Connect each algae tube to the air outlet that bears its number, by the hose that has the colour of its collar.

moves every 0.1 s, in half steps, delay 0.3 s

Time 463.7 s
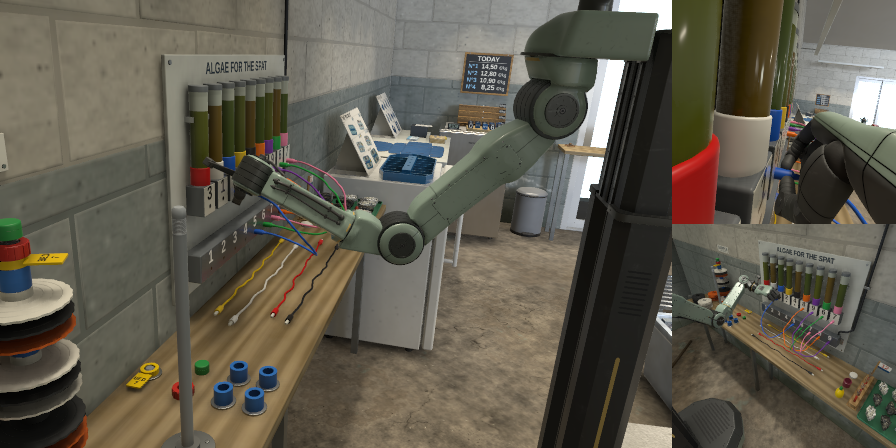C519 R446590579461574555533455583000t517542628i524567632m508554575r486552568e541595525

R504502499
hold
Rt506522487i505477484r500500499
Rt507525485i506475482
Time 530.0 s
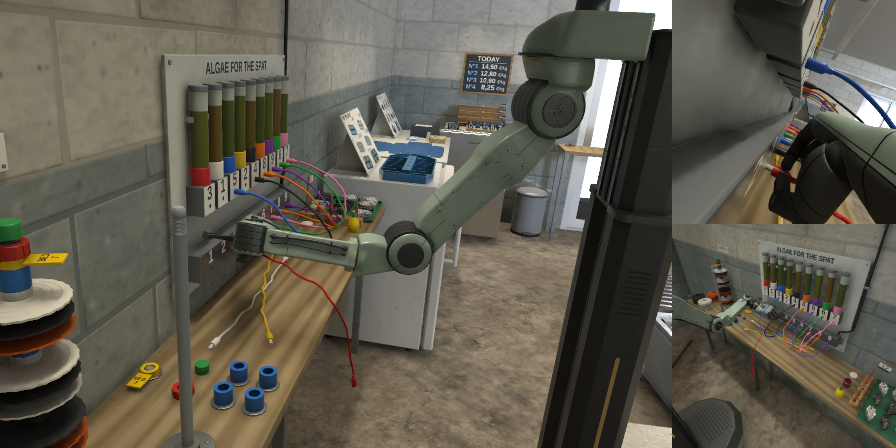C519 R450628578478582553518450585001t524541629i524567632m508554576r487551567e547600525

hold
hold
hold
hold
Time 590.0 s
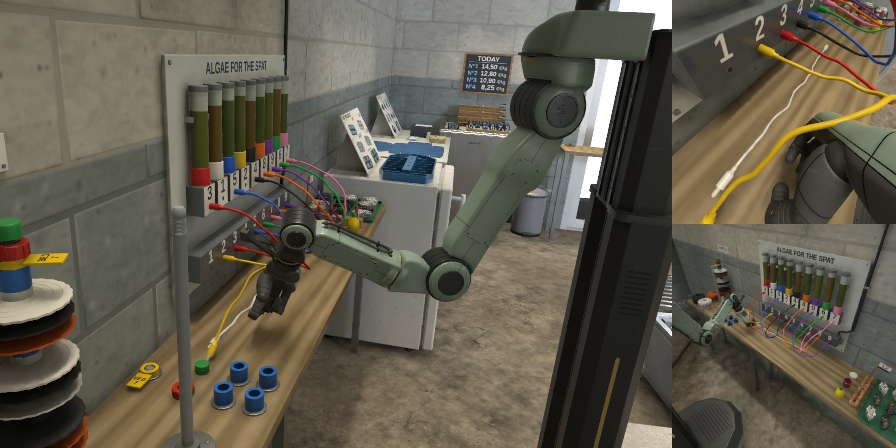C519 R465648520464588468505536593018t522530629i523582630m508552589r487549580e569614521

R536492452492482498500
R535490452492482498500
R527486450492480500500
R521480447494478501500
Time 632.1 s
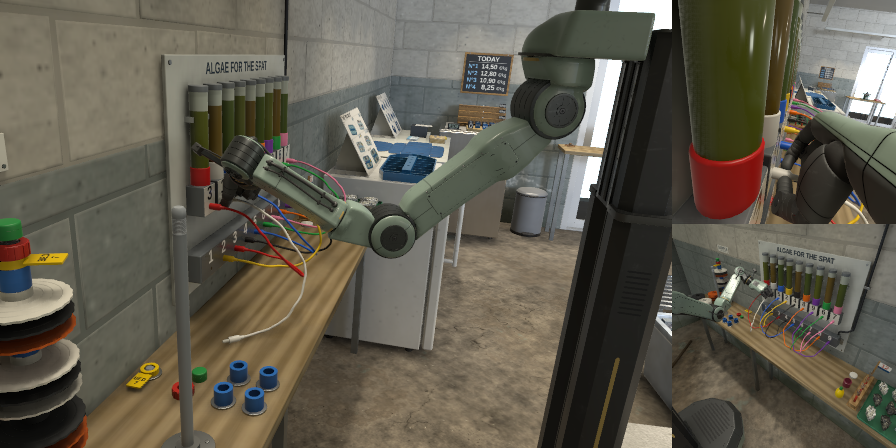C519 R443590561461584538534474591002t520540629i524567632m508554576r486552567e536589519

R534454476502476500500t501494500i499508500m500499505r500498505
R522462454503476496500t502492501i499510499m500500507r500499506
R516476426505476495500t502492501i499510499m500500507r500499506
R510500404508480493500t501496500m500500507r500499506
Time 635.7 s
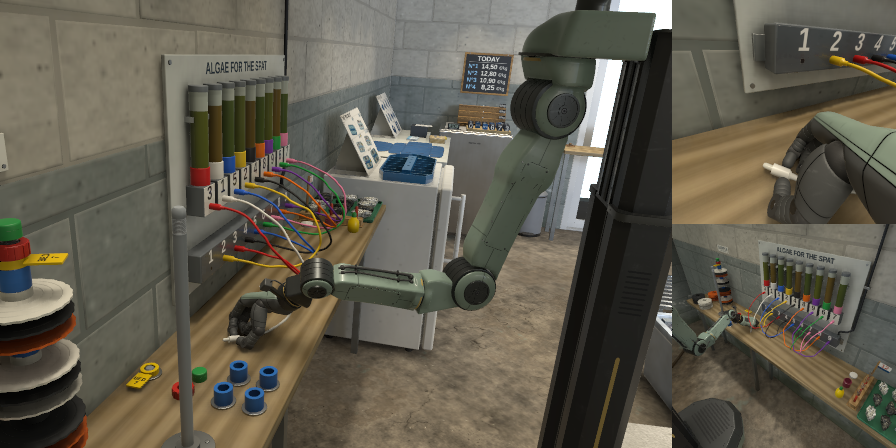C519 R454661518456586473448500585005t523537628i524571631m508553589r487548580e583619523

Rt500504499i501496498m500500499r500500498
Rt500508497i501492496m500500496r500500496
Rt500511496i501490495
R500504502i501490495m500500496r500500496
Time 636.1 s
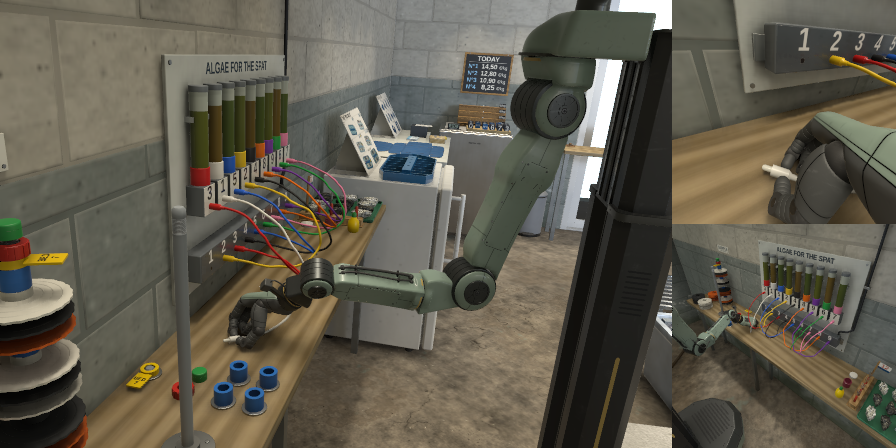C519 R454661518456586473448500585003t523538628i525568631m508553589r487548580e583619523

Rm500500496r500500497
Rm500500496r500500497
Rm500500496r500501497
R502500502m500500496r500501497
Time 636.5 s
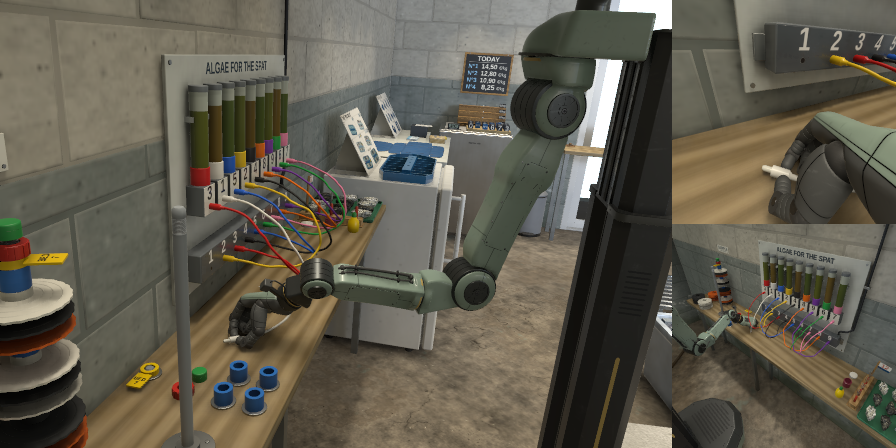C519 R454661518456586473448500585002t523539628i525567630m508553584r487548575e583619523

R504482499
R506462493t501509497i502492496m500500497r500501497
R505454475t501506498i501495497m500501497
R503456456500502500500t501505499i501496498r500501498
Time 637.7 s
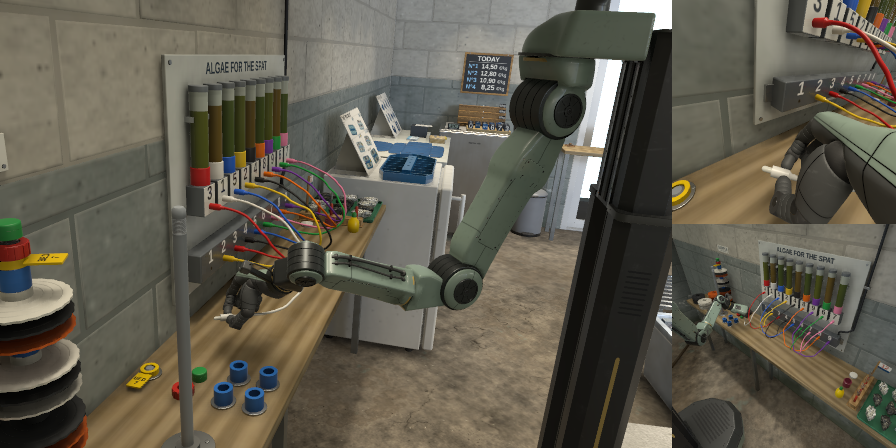C519 R451638507451587498473487595002t522539628i525567631m508554576r486552568e569612511

R490474531514536501500t501506498i501495497r500500499
R492478539512536500500t501505498
R494484556510534500500t501506498i501494497
R495492571509530498500i501495497
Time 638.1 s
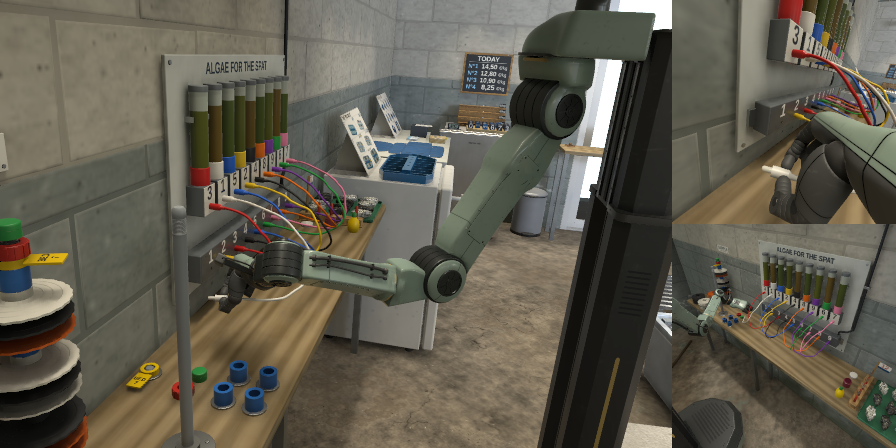C519 R448631512451585519496476597002t522539628i525567631m508554576r486552568e561607506

R498498579504524499500t502505498
R498502579502518498500i501495498
R500506567500514500500t501505498
R499506553500510500500
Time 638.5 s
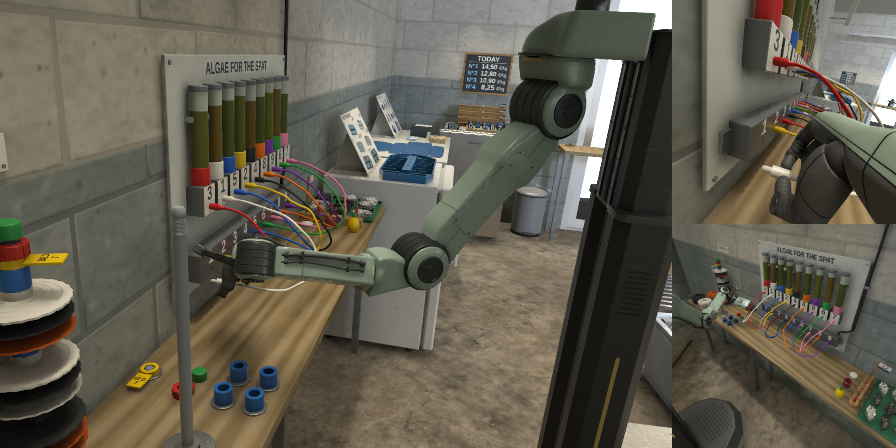C519 R447628528459583537521469593002t522539629i525567631m508554576r486552567e550599506

R499504535500506500500
R500500520500504500500
hold
hold
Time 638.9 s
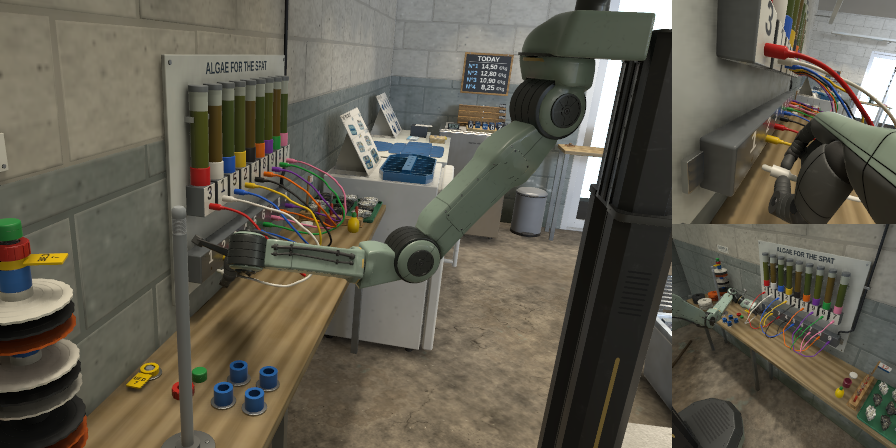C519 R447629540462583540528469591003t523539629i525567631m508554576r486552567e548598510

R500500500
hold
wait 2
R495500503501500496500
R488502508499498494500
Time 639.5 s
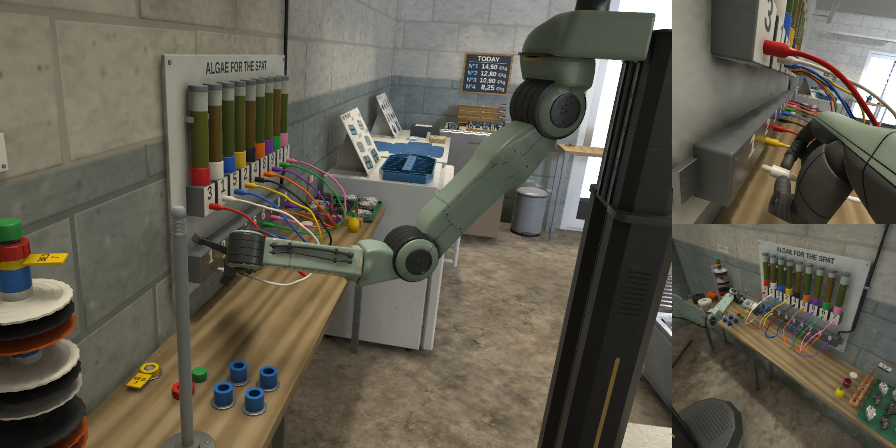C519 R447629541462583540529469591002t523539629i525567631m508554576r486552567e547598511

R482502508497498493500
R480502506
R481500504498498498500
R485500503
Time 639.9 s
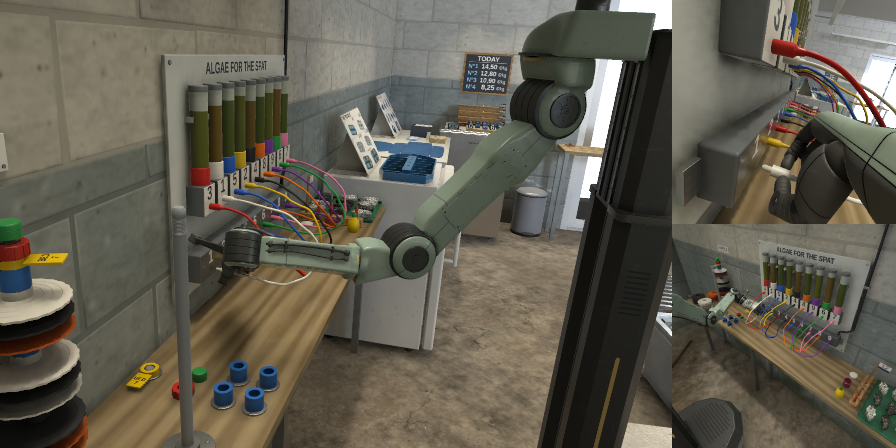C519 R446630543465585540528469591002t523539629i525567631m508554576r486552567e545597511

R491498502500500500500
hold
Rt501506498i501494497r500500501
Rt502507497i501493496
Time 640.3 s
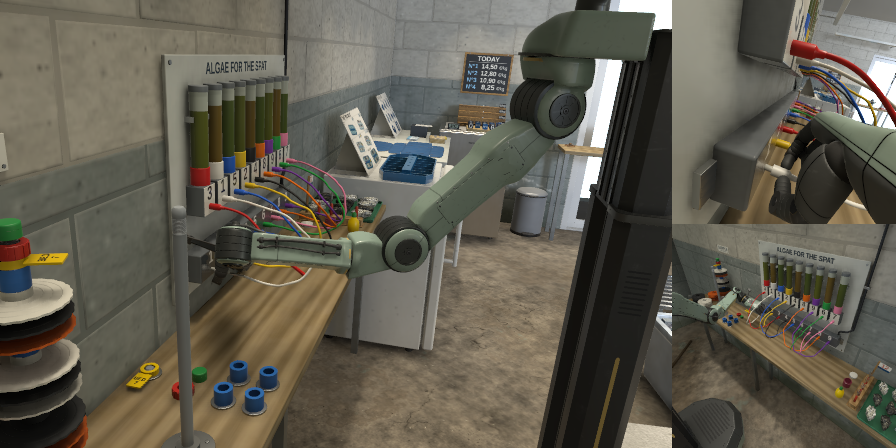C519 R442630543466586539526469591002t522539629i525568631m508554576r486552567e542593512

Rt502508497i501492496
R498500500t502511495i502489494m500500501
R494498499t503519491i504483489r500499501
R488498500t504525486i505477484
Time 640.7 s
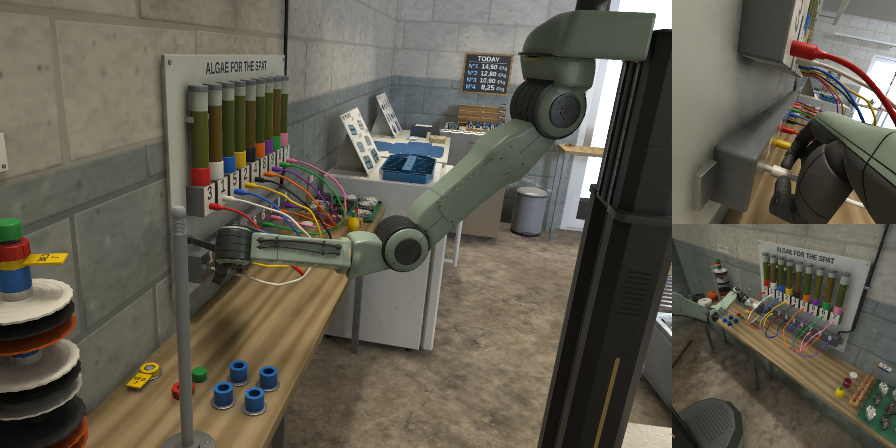C519 R442630543466585539527469591002t522539628i524567631m508554576r486552568e541593512

R484498501500504502500
R479498502500508502500t505525486i506476484r500501499
R477500503502510502500i505476484m500500499
R476500505501508504500
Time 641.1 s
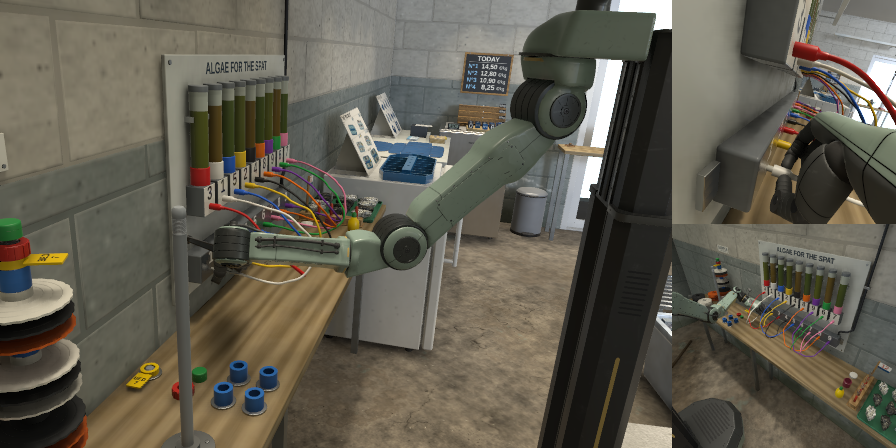C519 R441630543466585539527469591000t522541628i525567630m508554577r486551568e540592511

R479500504
hold
hold
R485502505
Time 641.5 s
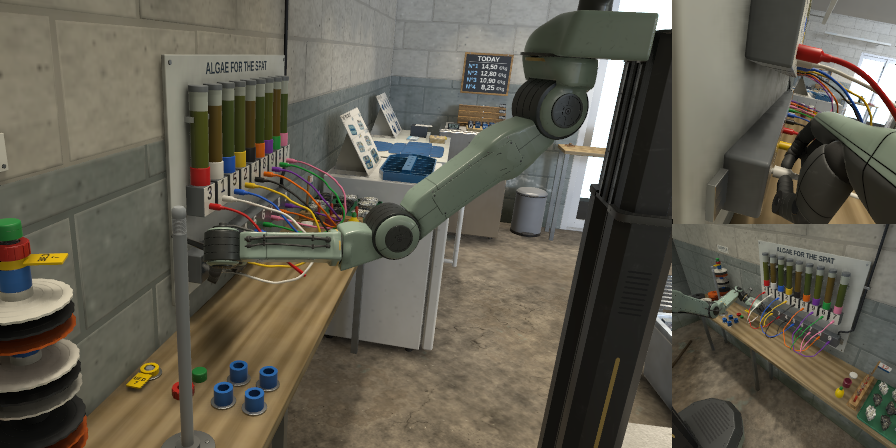C519 R439629544466584542534469589000t520541628i525567630m508554576r486552567e535586510

R482504507
R480506506
R483504505
R491502502
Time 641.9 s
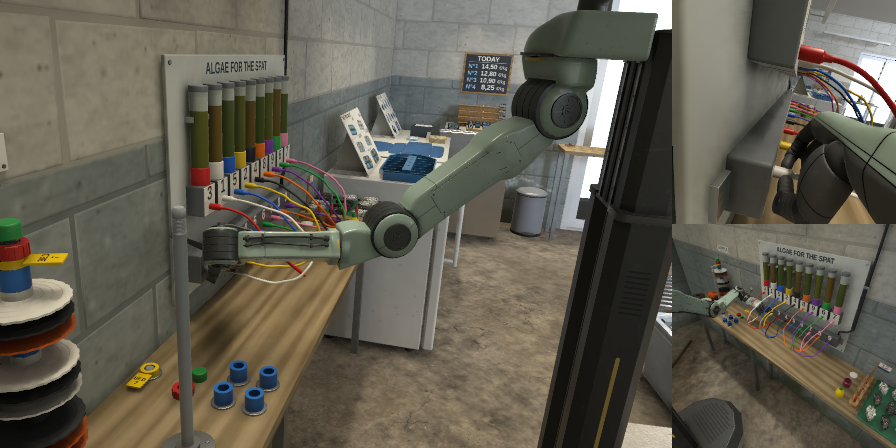C519 R439629544466584542534469589000t519541628i525567630m508554576r486552567e535585510

R500500500
R502500498
R504500499
Rt505525485
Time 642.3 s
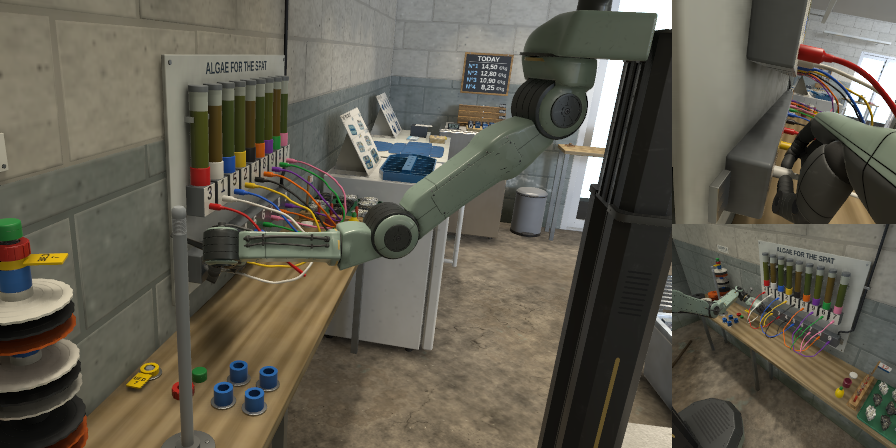C519 R439629544466584542533469589000t520541628i525567630m508554576r486552567e536587510

R502500500500502500500t504521488i504479487r500500499
Rt504520489i504480488
Rt504523487i504478486
Rt503519490i503482489
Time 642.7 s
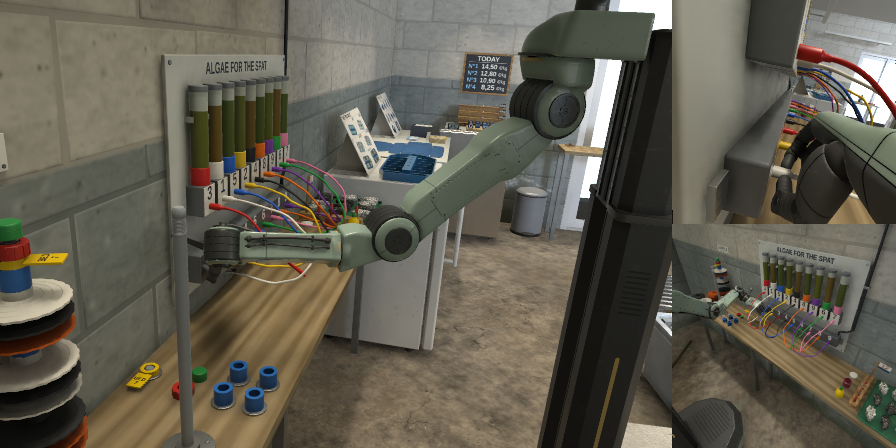C519 R439629544466584542533469589000t521541628i525567630m508554576r486552567e536587510

R502500500t501507497i501493497
R500500500t500499500i499500500
Ri499500500
R502500498t500500499i500500499
R512490492500494500500t500500499i500501499
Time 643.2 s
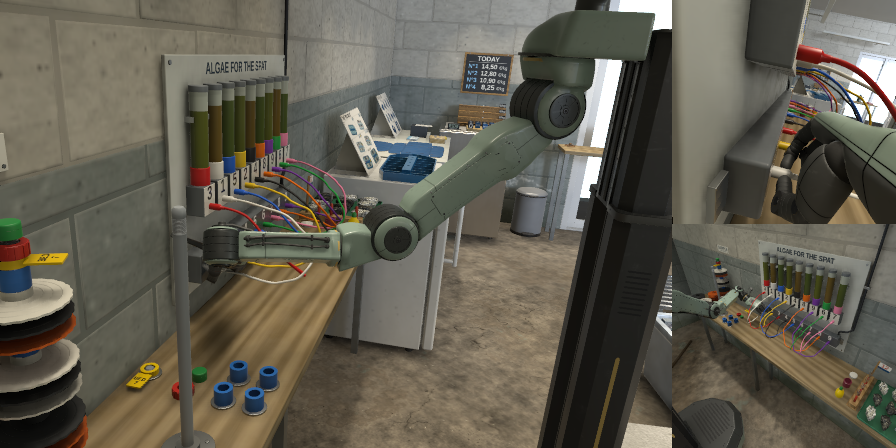C519 R440629544467584542534469589002t521540629i525568631m508554576r486552567e535587510

R523478486500488500500t500498499i500502499
R529472477502484500500t501494500i500509499m500499504r500498504
R531474461502482500500t501492501i499511500m500499507r500498506
R523484439500482500500t501490501i498511500m500500507r500499508
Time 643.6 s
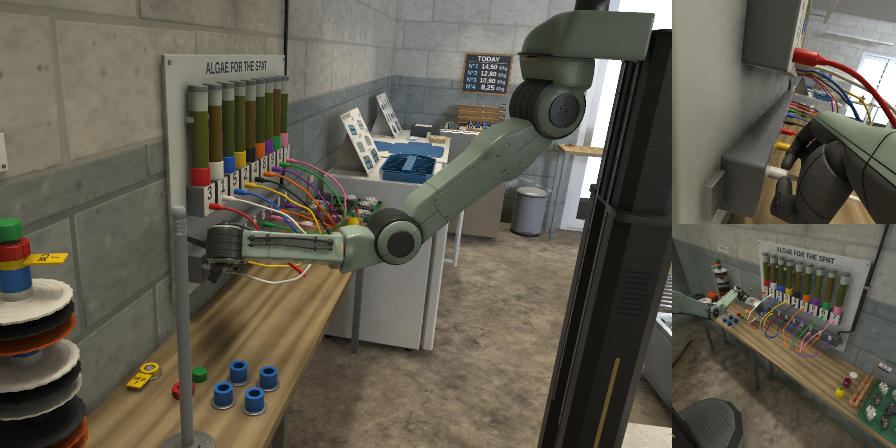C519 R442627542465585540530469590004t521538628i524569630m508554576r486552567e540592511

R513498419500484500500t500490500i498510500m500500507r500499507
R517500408502482500500t499490504i498510500m500500506r500499506
R537490412504476501500t498490510i498510506m500499505r500499504
R556480428504474503500t497490515i497509511m500500503
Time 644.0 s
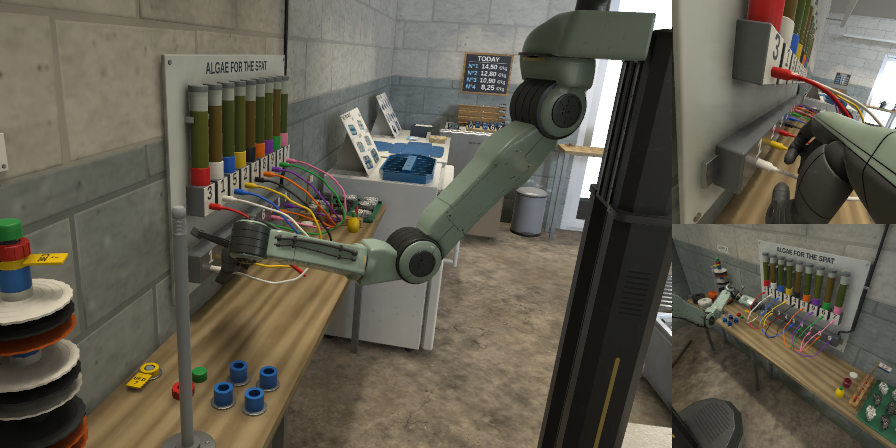C519 R447623532460584536519469593020t522528629i523582630m508553583r487550574e548598509

R570472449503476505500t499491514i498510516
R573468462504476503500t501492509i500506512
R576464467504476501500t502493504i500507507
R576460467502476498500t502497501i500505502
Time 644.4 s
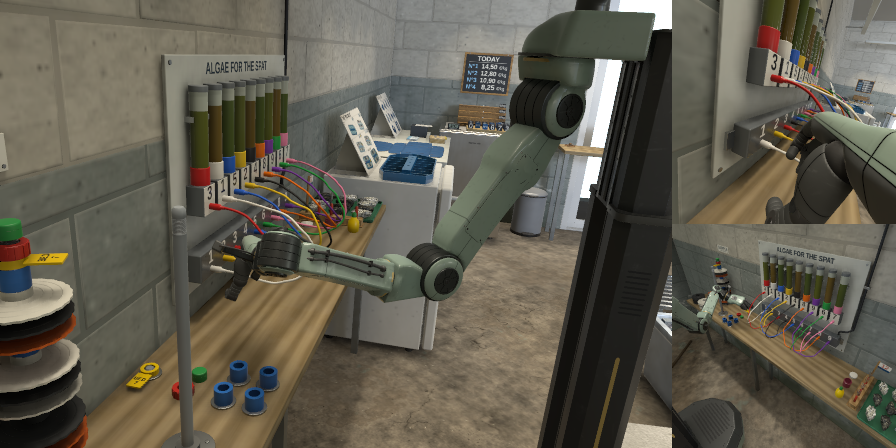C519 R456620514453583530503467594040t519515642i520596640m508552589r487549579e558605503

R565462473501480496500t502498501
R547470481501486494500t501499500
R522486490501492494500t498499500
hold
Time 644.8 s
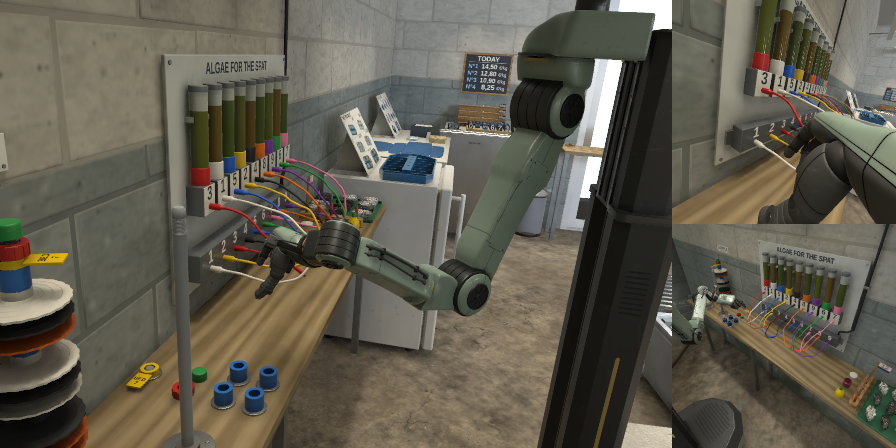C519 R473611505448583522484465592052t521507649i519605650m508553589r487549579e577615506

R498500500
R500498500
hold
hold
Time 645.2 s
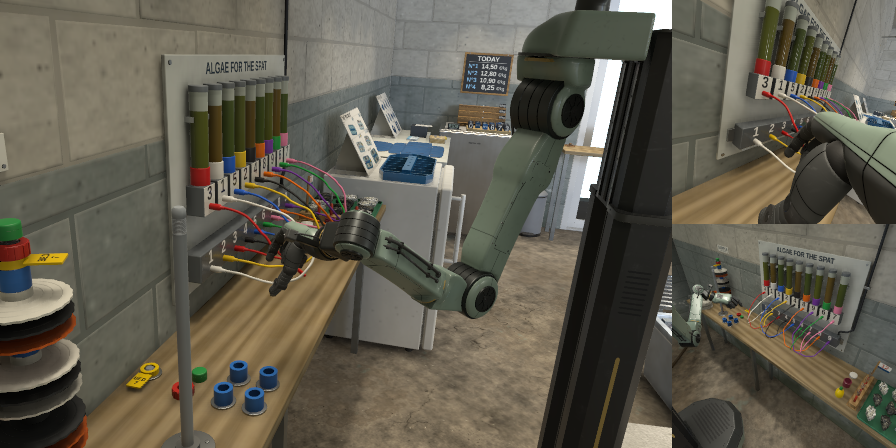C519 R476609504449584520480465592053t520507649i519605650m508553589r487549579e579615506

hold
hold
hold
hold
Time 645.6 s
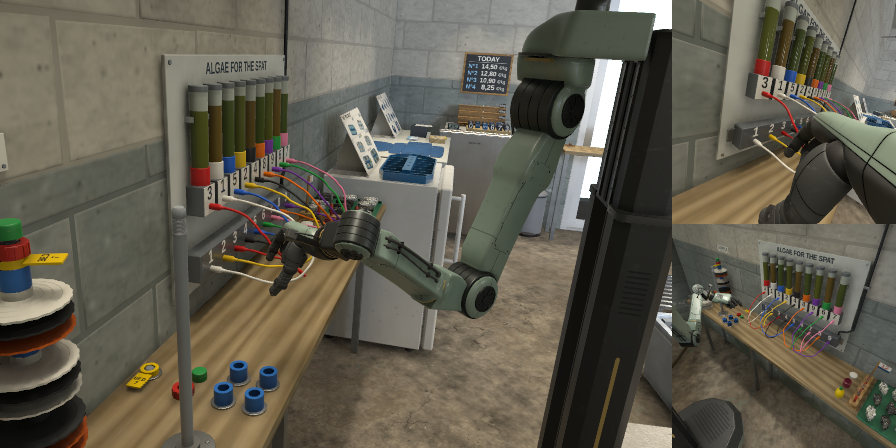C519 R477609504449584521480465592053t520507649i519605650m508553589r487549579e578615506

hold
hold
hold
hold
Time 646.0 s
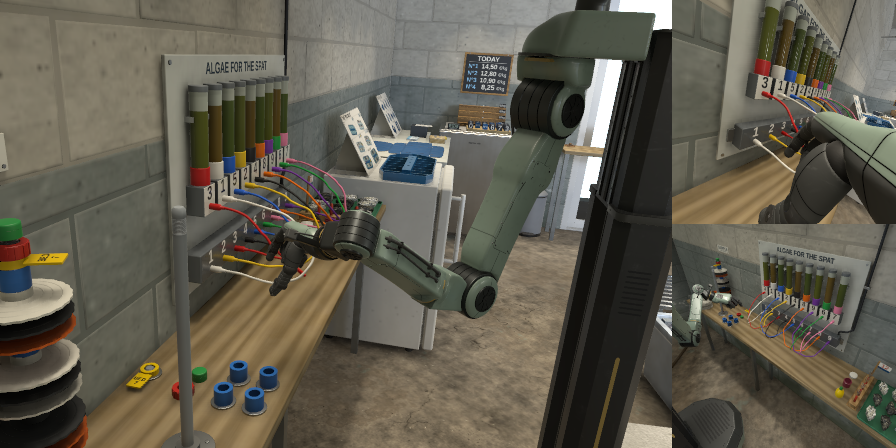C519 R477609504449584521480465592053t520507649i519605650m508553589r487549579e578615506

hold
hold
hold
hold
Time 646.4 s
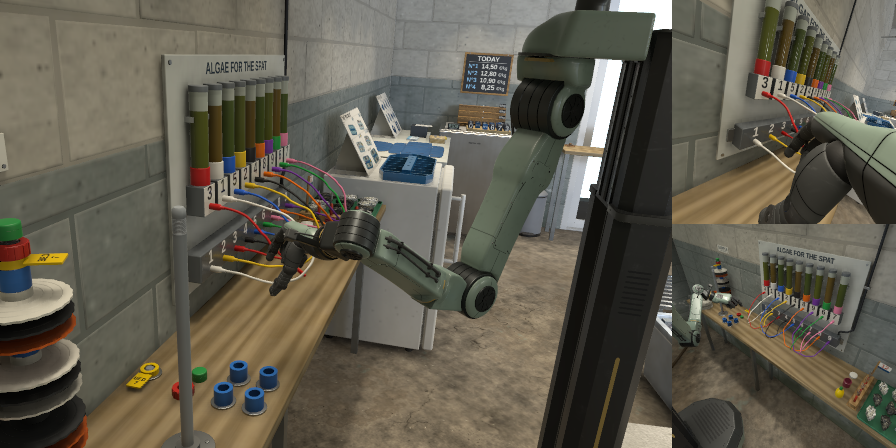C519 R476609504449584521480465592053t520507649i519605650m508553589r487549579e578615506

done
